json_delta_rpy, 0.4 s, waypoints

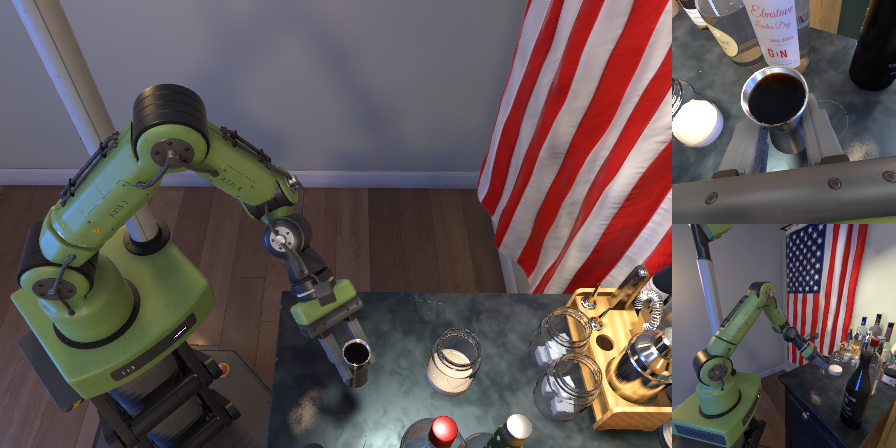R 430 243 146, 80 -13 -59, -16 -99 0, 32. Camera 663 -15 927, -45 43 -78, 69 72 -1

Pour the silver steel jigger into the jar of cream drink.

{"arm": {"position": {"x": 35.2, "y": 79.6, "z": 32.7}, "rotation": {"roll": 0.3, "pitch": -0.2, "yaw": 6.8}, "grip": 0.01}}
